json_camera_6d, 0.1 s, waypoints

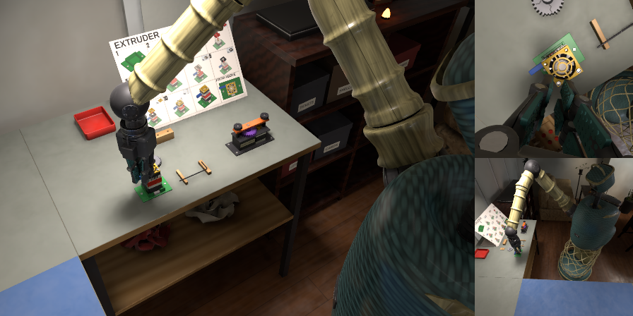R -247 41 1105, -3 73 68, 95 23 -20, 14. Base. Camera 895, 2 -73 -68
{"arm": {"position": [-0.247, 0.041, 1.105], "rotation": [0.305, -0.646, 0.700, 0.952, 0.228, -0.204], "gripper": 0.014}, "base": [0.000, 0.000, 0.000]}

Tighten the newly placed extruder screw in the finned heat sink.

{"arm": {"position": [-0.236, 0.041, 1.105], "rotation": [-0.402, -0.636, 0.659, 0.915, -0.256, 0.311], "gripper": 0.014}, "base": [0.000, 0.000, 0.000]}
